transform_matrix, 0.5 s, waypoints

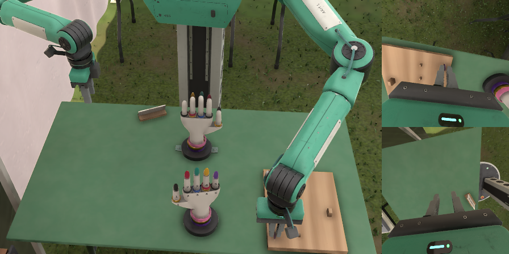R 435 -259 198, -1 1 -100, -100 -8 1, 31. L 725 317 51, 0 1 -100, 9 -100 -1, 8. Base. Camera 1388 207 1094, -69 -12 -71, -16 99 -1
right matrix: 0.084 -0.996 -0.010 0.435 -0.996 -0.084 0.010 -0.259 -0.010 0.009 -1.000 0.198; gripper: 0.031
left matrix: 0.996 0.094 -0.005 0.725 0.094 -0.995 0.013 0.317 -0.003 -0.014 -1.000 0.051; gripper: 0.008
base: 0.000 0.000 0.000

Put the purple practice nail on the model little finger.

right matrix: 0.083 -0.996 -0.009 0.436 -0.997 -0.083 0.006 -0.259 -0.007 0.008 -1.000 0.198
left matrix: 0.996 0.087 -0.001 0.726 0.087 -0.996 0.008 0.316 0.000 -0.008 -1.000 0.064; gripper: 0.000
base: 0.000 0.001 0.000
